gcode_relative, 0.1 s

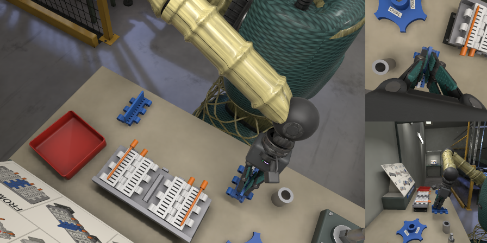R 542 178 95, 34 5 -94, 15 -99 1, 6. Camera 837 137 762, -42 -25 -87, -64 77 8

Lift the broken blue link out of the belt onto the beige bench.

G91 G1 X0.3 Y0.2 Z-12.4 A0.0 B0.0 C0.0 S0.0
